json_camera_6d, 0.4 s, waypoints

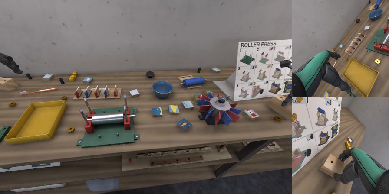R 683 24 570, -1 74 67, 96 -19 22, 44, tips 15 16 125, 24 75 126, 7 75 125, -9 40 59, -21 40 53. L -459 -55 368, -2 75 66, -32 63 -71, 96, tips 15 12 123, 23 -106 124, 6 -106 125, -10 -40 66, -21 -39 60. Base. Head -7 36. Camera 453, 1 -74 -67
{"right": {"position": [0.683, 0.024, 0.570], "rotation": [-0.290, -0.645, 0.707, 0.957, -0.185, 0.224], "gripper": 0.044, "thumb": [0.015, 0.016, 0.125], "index": [0.024, 0.075, 0.126], "middle": [0.007, 0.075, 0.125], "ring": [-0.009, 0.040, 0.059], "little": [-0.021, 0.040, 0.053]}, "left": {"position": [-0.459, -0.055, 0.368], "rotation": [0.948, 0.224, -0.227, -0.318, 0.626, -0.712], "gripper": 0.096, "thumb": [0.015, 0.012, 0.123], "index": [0.023, -0.106, 0.124], "middle": [0.006, -0.106, 0.125], "ring": [-0.010, -0.040, 0.066], "little": [-0.021, -0.039, 0.060]}, "base": [0.000, 0.000, 0.000], "head": [-0.121, 0.621]}

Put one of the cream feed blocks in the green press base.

{"right": {"position": [0.683, 0.019, 0.566], "rotation": [-0.290, -0.645, 0.707, 0.957, -0.185, 0.224], "gripper": 0.030, "thumb": [0.017, 0.043, 0.118], "index": [0.022, 0.063, 0.123], "middle": [0.006, 0.061, 0.121], "ring": [-0.010, 0.042, 0.056], "little": [-0.021, 0.042, 0.051]}, "left": {"position": [-0.460, -0.055, 0.368], "rotation": [0.948, 0.224, -0.227, -0.318, 0.626, -0.712], "gripper": 0.096, "thumb": [0.015, 0.012, 0.123], "index": [0.023, -0.106, 0.124], "middle": [0.005, -0.106, 0.125], "ring": [-0.010, -0.040, 0.066], "little": [-0.021, -0.039, 0.060]}, "base": [0.000, 0.000, 0.000], "head": [-0.123, 0.621]}
